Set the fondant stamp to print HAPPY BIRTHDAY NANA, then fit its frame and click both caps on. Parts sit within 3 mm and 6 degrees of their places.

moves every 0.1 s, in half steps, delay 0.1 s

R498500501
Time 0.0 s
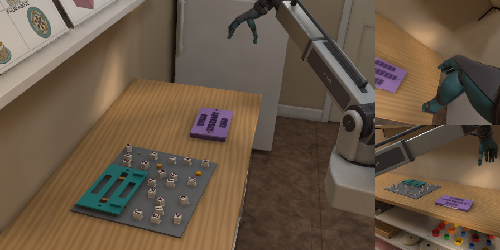C526 R566647760500600500407500536093t515490622i521603619m504605623r487605619l472601598e603606732

R497496499
R497486499e500484500
R498470501e498470501
R498456501e500456500
R498448501e498450501
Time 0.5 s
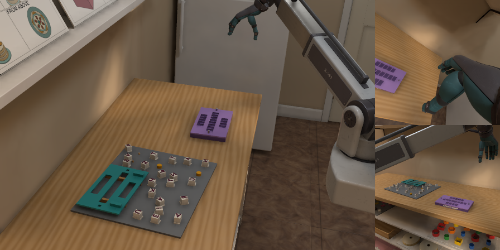C526 R566641760500600500407500536093t515490622i521603619m504605623r487605619l472601598e603600732

R497450499e500450500
R497454499e500454500
R498456501e500456500
R498458501e500458500
R498466501e500464500
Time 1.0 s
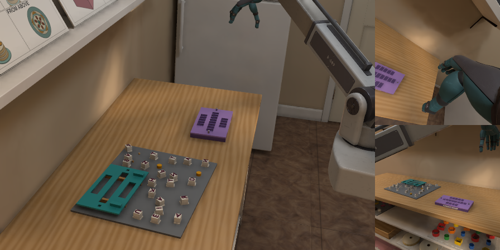C526 R566629760500600500407500536093t515490622i521603619m504605623r487605619l472602598e603590732

R497462499e500462500
R497458499e500458500
R498460501e500458500
R498470501e500468500
R498486501
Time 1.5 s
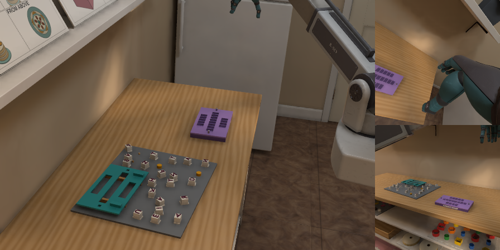C526 R566618760500600500407500536093t515490622i521603619m504605623r487605619l472602598e603577732

hold
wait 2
R497498499
hold
Rm500498500
Ri498500500m500480500r500490503l500497501
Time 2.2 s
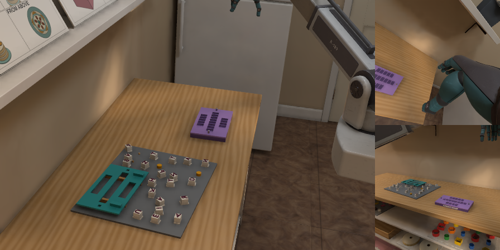C526 R566618760500600500407500536093t515490622i521603619m504605623r487605619l472602598e603577732

Ri496500500m500457492r500466500l501481506
Ri495500500m502442473r502439482l505453501
Rm502456468r504440460l509440479
Rm502477478r505466464l509453468
Rr503488479l506479476
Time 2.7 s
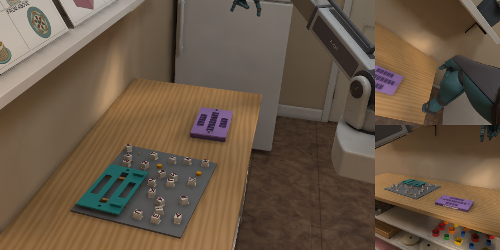C526 R566618760500600500407500536067t515490622i516603619m506541594r491535589l479538585e603577732

Rm500496493r500498492l502495490
Rt500501500r500498493l502499494
R498516501t500504500i499496501l501499495
R497538499t500508500i499493502
R497560499t500510500i500491503r500499499
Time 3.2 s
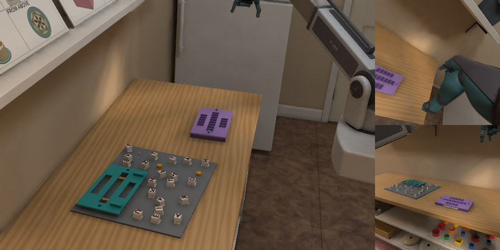C526 R566622760500600500407500536059t515494622i515600620m506537587r491532578l481533571e603580732

R495572498t500511500i500492502
R494582496500498500500t500511500i500492502l501500500
R493588492t500511500i500491502
R491590488500498500500t500509500i500490501
R489590487500496500500t500507500i500490501
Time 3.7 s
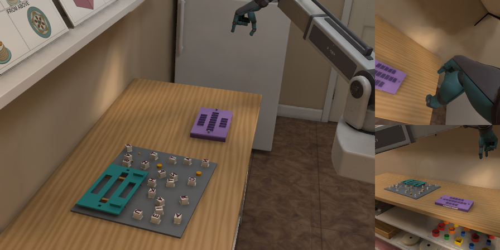C526 R565644758500600499406500535035t515511622i516586623m506537587r491531578l482532571e603599730

R486592484502494499500t500505500i500490500
R484592480502494499500t500504500i500494500
R482590474500494500500t500505500
R482588473501492502500t500506500i499496500
R478588468501490502500t500497500i499498500
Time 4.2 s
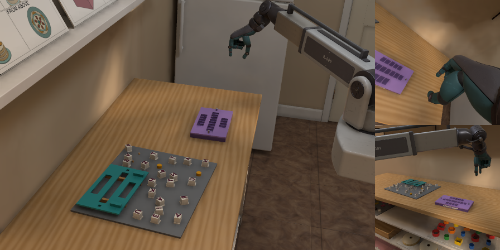C526 R562668753499600500404499529022t515519622i515576623m506537587r491531578l482532571e600620726

R473586461500490500500t500501499i500493499m501499498r500499497l501500498
R467582455500488500500t500498500i500498500m501500500r500500499l501500500
R465580449501486502500t500503500i500499500
R459578440501484502500t500504500m500500501
R455572433501482502500i500498500
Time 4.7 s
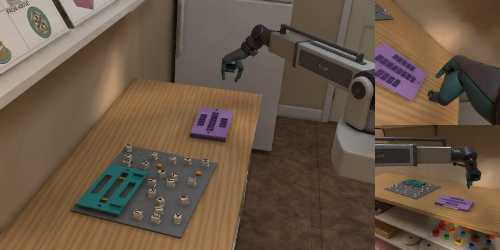C526 R553690740498600500402498518019t515520622i515572623m507536587r492531578l482532570e594639717

R448564427501478502500t500501500i500501500
R444558420499478503500i500501500
R441552413499476503500t500505499i500496499m500500499r500500499l501500500
R436544406499474503500t500502500i499500500m499500500r499500500
R433532401499472503500t500503499i500498500m500500499r500500499
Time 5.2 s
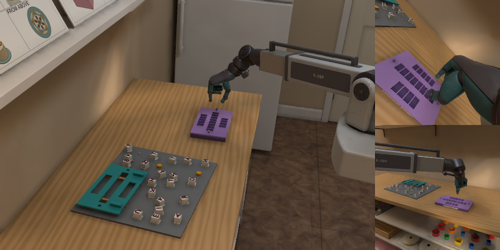C526 R538705718496600500400496497014t515524622i515570622m506536587r491531578l482532570e583652703

R429526396499470503500t500506499i501494500m500499496r500499496l501500497
R427516392499468503500t500499500i500501500m500500501r500500501l500500501
R424510389497468503500m500500501r500500501
R421504388498468505500m500501502
R421500388498468505500
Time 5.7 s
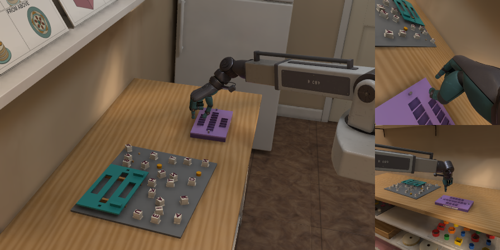C526 R519710689494600498405494469015t515524621i515571623m506536587r491531578l481532571e566656686

R423498385497468503500i500501500
R423498385497468503500
R421498386497468503500
R421498386497468503500
R421500386497468503500
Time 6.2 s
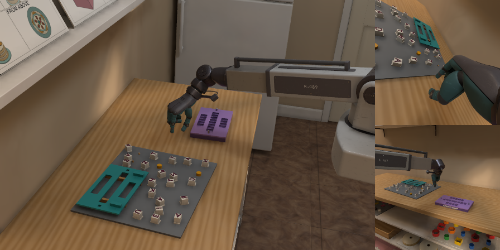C526 R499709658493600495419492443016t515523622i515572623m506537587r491531578l481532571e544657668

R421500388497468503500
R426502395497468503500
R432506405497472503500
R443512423497478503500
R455520440496482501500
